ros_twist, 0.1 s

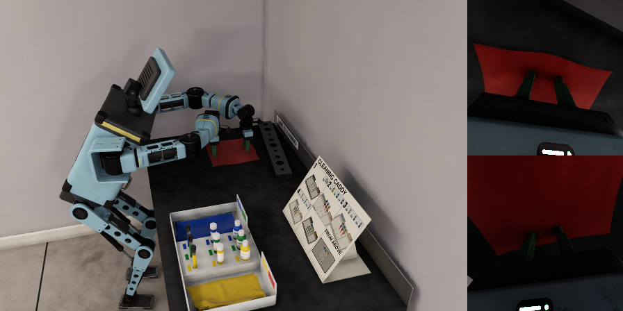R 484 145 14, 0 1 -100, 20 -98 -1, 40. L 661 185 13, 0 0 -100, 21 -98 0, 40. Base. Camera 553 -1842 1216, 2 85 -53, 100 -3 -2

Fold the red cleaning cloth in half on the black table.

right_twist: {linear: {x: 0.004, y: -0.001, z: -0.001}, angular: {x: 0.00, y: -0.03, z: 0.01}}
right_gripper: {position: 0.039}
left_twist: {linear: {x: 0.000, y: 0.000, z: 0.000}, angular: {x: 0.00, y: 0.00, z: 0.00}}
left_gripper: {position: 0.039}
cmd_vel: {linear: {x: 0.000, y: 0.000}, angular: {z: 0.00}}
